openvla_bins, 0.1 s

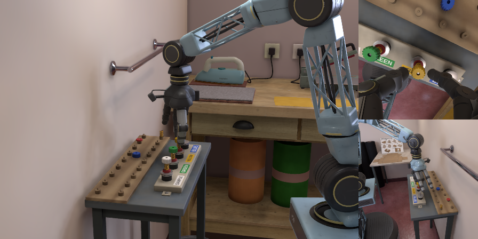R 0 54 1644, 0 96 28, -17 -28 94, 35, tips 0 -30 175, 30 126 156, 0 28 178, -30 122 159. Camera 607, 0 -96 -28

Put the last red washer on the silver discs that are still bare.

128 123 126 128 130 129 61 128 128 128 128 128 128 128 128 128 128 128 128
